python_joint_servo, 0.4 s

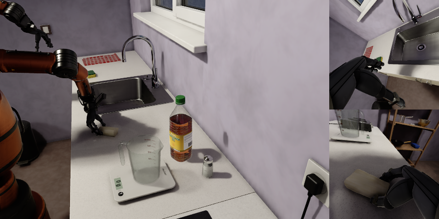R joints 54 78 31 86 80 -93 45, 324 -475 18, 5 -61 -79, -100 -8 0, 39, tips 12 12 105, 21 64 105, 6 64 105, -8 34 50. L joints -9 42 42 107 -87 63 95, 458 -89 370, 0 0 -100, -100 0 0, 81, tips 13 10 103, 18 -89 104, 3 -89 105, -11 -90 102. Torso joints 352. Camera -554 -1180 681, 82 34 -46, 37 -93 -4
right.servo_j([0.942, 1.360, 0.534, 1.495, 1.401, -1.618, 0.793])
right.gripper.move(0.039)
right.move_thumb(0.012, 0.012, 0.105)
right.move_index(0.021, 0.064, 0.105)
right.move_middle(0.006, 0.064, 0.105)
right.move_ring(-0.008, 0.034, 0.050)
left.servo_j([-0.160, 0.740, 0.741, 1.867, -1.513, 1.092, 1.656])
left.gripper.move(0.081)
left.move_thumb(0.013, 0.010, 0.103)
left.move_index(0.018, -0.089, 0.104)
left.move_middle(0.003, -0.089, 0.105)
left.move_ring(-0.011, -0.090, 0.102)
torso.move(0.352)

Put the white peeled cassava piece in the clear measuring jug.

right.servo_j([0.996, 1.192, 0.599, 1.673, 1.439, -1.651, 0.635])
right.gripper.move(0.024)
right.move_thumb(0.016, 0.053, 0.088)
right.move_index(0.018, 0.042, 0.099)
right.move_middle(0.005, 0.043, 0.097)
right.move_ring(-0.008, 0.035, 0.047)
left.servo_j([-0.160, 0.740, 0.740, 1.869, -1.516, 1.091, 1.659])
torso.move(0.353)
